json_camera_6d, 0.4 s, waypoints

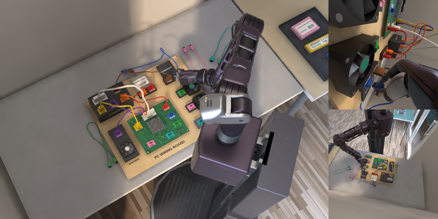R 61 -159 1738, -47 -48 74, -86 45 -25, 5, tips 14 28 105, 13 52 105, 6 38 54, -8 36 48, -19 34 44. Base. Camera 1583, 3 -40 -92
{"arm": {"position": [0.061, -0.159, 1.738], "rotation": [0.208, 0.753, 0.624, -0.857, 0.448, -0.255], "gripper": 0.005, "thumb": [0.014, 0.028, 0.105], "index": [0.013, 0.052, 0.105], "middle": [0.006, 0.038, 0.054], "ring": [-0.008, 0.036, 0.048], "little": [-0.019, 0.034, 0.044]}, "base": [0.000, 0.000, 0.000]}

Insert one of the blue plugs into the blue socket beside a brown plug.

{"arm": {"position": [0.060, -0.156, 1.744], "rotation": [0.226, 0.756, 0.615, -0.853, 0.458, -0.249], "gripper": 0.000, "thumb": [0.014, 0.036, 0.103], "index": [0.014, 0.043, 0.103], "middle": [0.006, 0.038, 0.054], "ring": [-0.008, 0.036, 0.047], "little": [-0.018, 0.034, 0.044]}, "base": [0.000, 0.000, 0.000]}
